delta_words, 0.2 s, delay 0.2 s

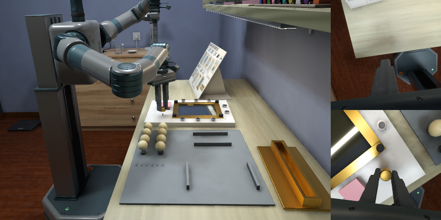R -27 446 1199, 0 100 0, -76 0 -65, 27. L -65 210 1751, 0 100 0, -5 0 -100, 0. Base. Camera 512, -1 36 93, 100 3 0

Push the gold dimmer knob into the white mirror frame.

R down 6 near 1 close 26 L right 0 open 1 B500500500
